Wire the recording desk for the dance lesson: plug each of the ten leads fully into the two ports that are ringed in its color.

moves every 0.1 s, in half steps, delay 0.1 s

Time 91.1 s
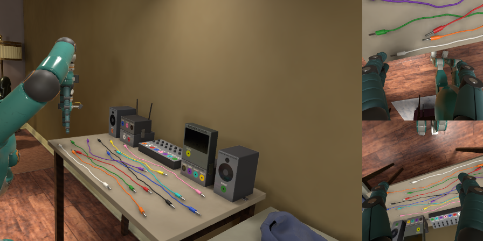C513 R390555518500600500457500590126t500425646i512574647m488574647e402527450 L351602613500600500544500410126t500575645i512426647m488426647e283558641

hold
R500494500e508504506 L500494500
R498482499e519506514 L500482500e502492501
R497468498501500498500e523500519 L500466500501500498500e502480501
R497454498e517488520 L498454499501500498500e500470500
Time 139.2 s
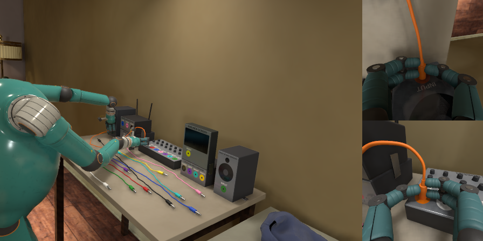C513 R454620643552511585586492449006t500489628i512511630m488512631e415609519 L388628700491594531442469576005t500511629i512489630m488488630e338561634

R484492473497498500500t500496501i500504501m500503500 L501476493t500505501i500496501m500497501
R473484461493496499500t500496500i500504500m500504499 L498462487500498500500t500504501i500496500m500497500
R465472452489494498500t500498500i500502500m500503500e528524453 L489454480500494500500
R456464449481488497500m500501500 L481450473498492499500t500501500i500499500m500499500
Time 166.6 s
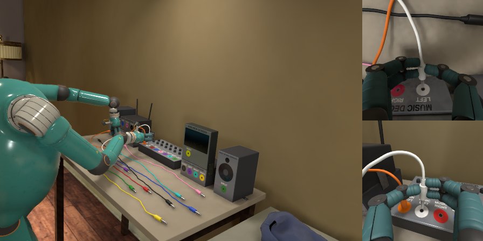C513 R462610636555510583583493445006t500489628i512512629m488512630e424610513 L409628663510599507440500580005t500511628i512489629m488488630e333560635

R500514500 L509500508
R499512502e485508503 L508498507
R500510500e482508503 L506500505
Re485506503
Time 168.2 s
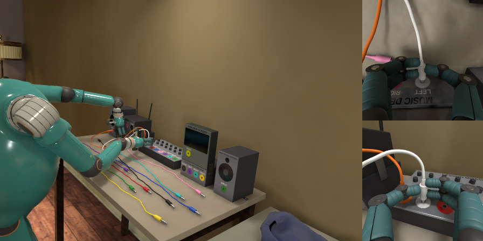C513 R461617636555509583584492446006t500489628i512512629m488512630e417613514 L414628668510599507441500580005t500511628i512489629m488488630e341561632

R500536500 L520498517
R501532498t500515490i500486493m500484492 L518498516
R501524498
R501520498
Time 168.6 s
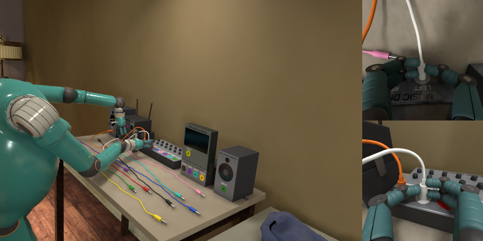C513 R461620636555508583584492446006t500489628i512512630m488513631e415614514 L416628669509599507441500580005t500511628i512489629m488488630e345562630

R503512500 L506498505
R503504500 L503498503
R503502500 L502498501
hold
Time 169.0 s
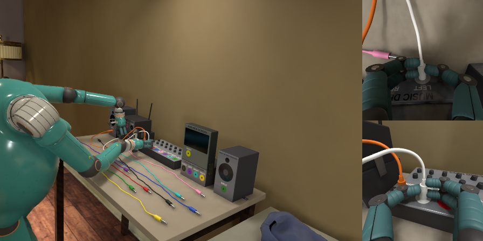C513 R461620636555509583584492446006t500490628i512512630m488513631e415614514 L416628669510599507441500580005t500511628i512489629m488488630e344562631

hold
R500500500m500484491 Li500513494m500516492
R500498500t500511493i500490495m500488494 L502500501t500489493i500509496m500512494
R497498495t500502498i500497498m500496497 L500496500t500498498i500502499m500504498
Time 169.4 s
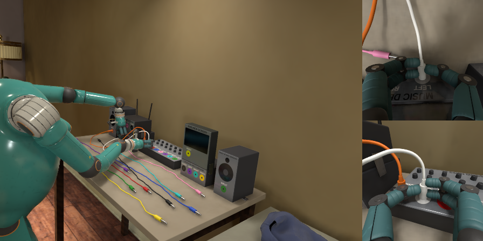C513 R461620636555509583583492445006t500489628i512512630m488512631e415614514 L416628669510599507441500580005t500511628i512489629m488488630e344562631

R492496488t500495500i500503500m500502499 L498488499t500504501i500497501m500498500
R481492476497498500500t500495500i500503500m500503499 L495474496t500505501i500496501m500497500
R470484461494498500500t500496500i500503500 L490458494500496500500i500496501m500497499
R462474452487494500500e525522450 L480452483500492500500i500498501
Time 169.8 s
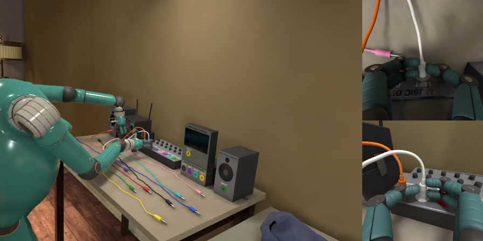C513 R459619634555510583584492446010t500486629i512513630m488513630e415616511 L416625669510599507441500581010t500514629i512487630m488487631e342560632

R456464447480490502500e543512450 L474446478500490500500m500499500
R456456444472486502500e556498456 L469444471502484501500
R462454443467484501500t500500501e563486467 L471450467500480500500e458464512
R478464439466482503500e569476469 L478466468500476500500
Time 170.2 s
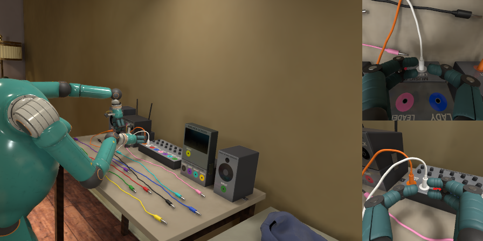C513 R451611622549522584587486453015t500483629i512515630m488515630e423619500 L411614664510599509434500575015t500516630i512485631m488485631e334554635

R501474435466482503500t500501500 L491480471500472500500
R522486432465482501500 L501492474499470502500
R536494431466484503500 L507498477499468502500
R540496429466484503500e569458456 L510500477500468500500
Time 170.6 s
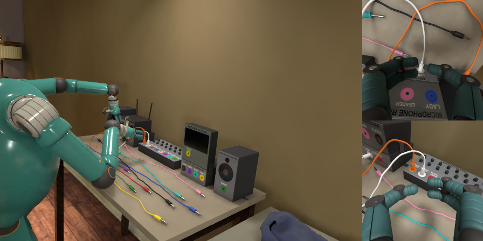C513 R449606608538543582592477469014t500484630i512515630m488515630e437614493 L408608658508599510421500561015t500516630i512485631m488485631e330550636

R539496430467482501500e566454457 L511500475500468500500
R539498430467482501500e558454460 L510500477500468500500
R540500429466484503500e548454462 L511500478502468501500
R537498429466484503500e544452464 L511500478503470500500
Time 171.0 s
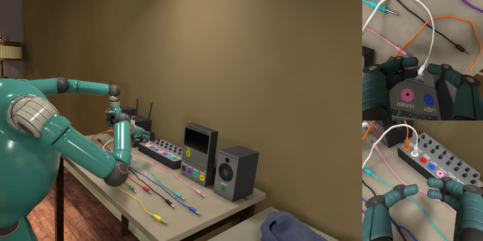C513 R457607593528562573595472488014t500484629i512515630m488515630e451605484 L410608653505599511408500540015t500516630i512485631m488485631e332550636

R536496431466484503500 L510498477501470498500
R536500431466484503500 L508502475500468500500
R539500430466482500500 L510500477500468500500
R539500430465482501500 L510500477500468500500
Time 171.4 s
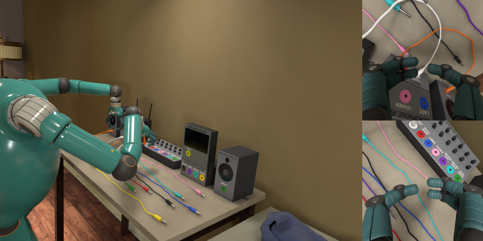C513 R465606577519579559596472506014t500484629i512515630m488515630e459595476 L412608648502599512402500518015t500516630i512485631m488485631e335550635

R537500432466484503500 L510498477500468500500
R536500431466484503500 L511498478500468500500
R536500431467484501500 L511500478500468500500
R536500431467484501500e518454479 L510500477501468498500
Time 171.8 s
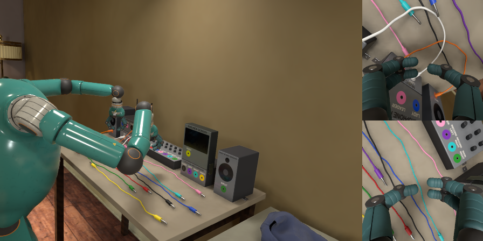C513 R473607562512591539594477525014t500484629i512515630m488515630e464586471 L414608643499599512400500494015t500516630i512485631m488485631e339550634

R537502432466484503500e522438474 L510500477501468498500
R539502430466484503500e522428471 L510500477500470500500
R540502426467484501500e518438470 L508502475502470501500
R542502420469484500500e513442466 L509502474502468501500e519494493
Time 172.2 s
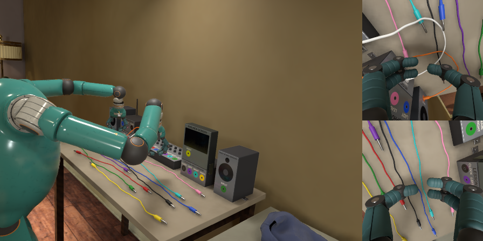C513 R480607548508598520591485539014t500484629i512515630m488515630e469574465 L416608638497599512404501473015t500516630i512485631m488485631e343550632

R542506417470486501500e506452466 L513504469500468500500
R541504422476488500500e503456466 L513502469501472498500
R536506431480490502500e500464469 L511504472500476500500
R525508450486494501500 L507506480500484500500
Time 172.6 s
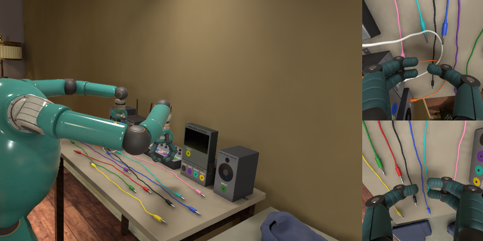C513 R490608528507600497585496552014t500484629i512515630m488515630e470563458 L418608631494599511414501449015t500516630i512485631m488485631e347550630

R516502472492496501500 L506502490500490500500
R508502488 L502502494
L500502497500498500500
R500500500
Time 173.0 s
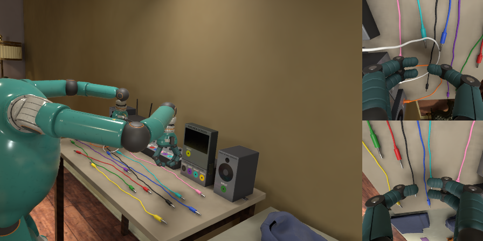C513 R494609521506599490583500555014t500484629i512515630m488515630e470560454 L420609628493599510418500442015t500516630i512485631m488485631e349550629

hold
hold
B498495500
B494488501
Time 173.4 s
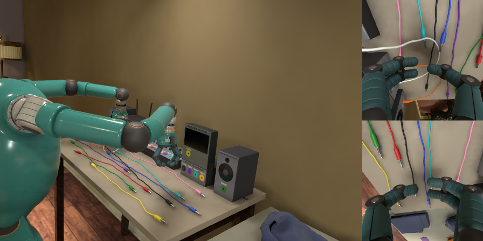C513 R494609520506599490583500555014t500484629i512515630m488515630e470560454 L420609628493599510419500442015t500516630i512485631m488485631e349550629

R501500496500500500500 B490480502
R501500493 B486474502
B484470502
B484469503
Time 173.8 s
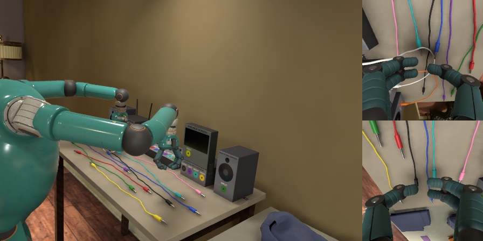C513 R496609511506599490583500556014t500484629i512515630m488515630e472560447 L421609618493599510419500441015t500516630i512485631m488485631e350550621

B485470503
B487474502
B490481502
B494489501
